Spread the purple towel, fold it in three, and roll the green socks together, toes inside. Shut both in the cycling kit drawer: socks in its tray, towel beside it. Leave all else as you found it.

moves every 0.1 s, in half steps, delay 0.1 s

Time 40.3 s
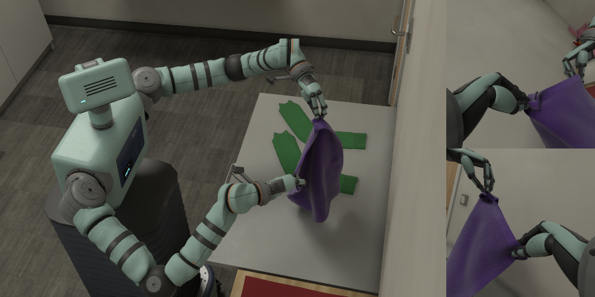C547 R522793484552570548583445491000t513533606i519544606m504544607e427809426 L540770522529582450461557572000t512467605i518460605m503460605e480790605

R577440471475512481500 L570492494487472489500
R577442473475512481500 L568492494487472489500
R579440474475512481500 L566490491486472487500i496522487
R579442472475512481500 L566492491486472487500
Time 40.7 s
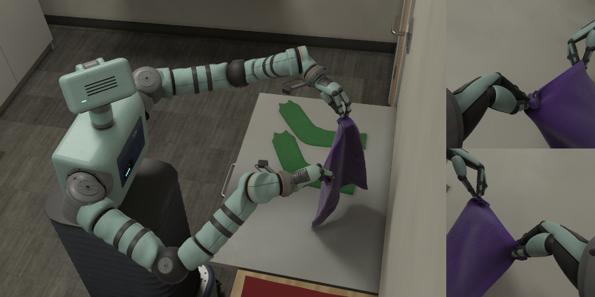C547 R538782478564570531575434495000t513534606i519544606m504544607e434801431 L554769520543575449454567558000t512467605i518460605m503460605e481791600

R577442473475512479500 L566492491487472487500
R574444475475512481500 L565492490487472487500
R565452478478510484500 L556494492489474490500
R550462483484508486500 L542494493492480491500
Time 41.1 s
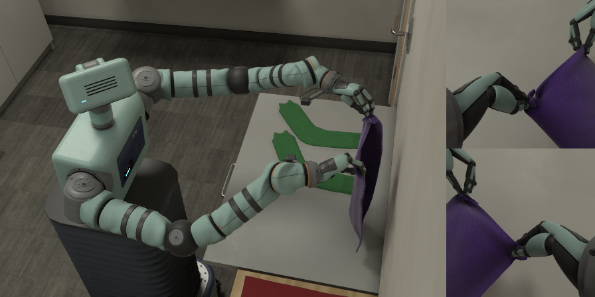C547 R558769471576564511564424504000t513534606i519544606m504544607e444785445 L571767518561564453449577539000t512467605i518460605m503460605e482791589

R525478489491506490500 L522496497
R503490497 L504496499499496497500
hold
hold
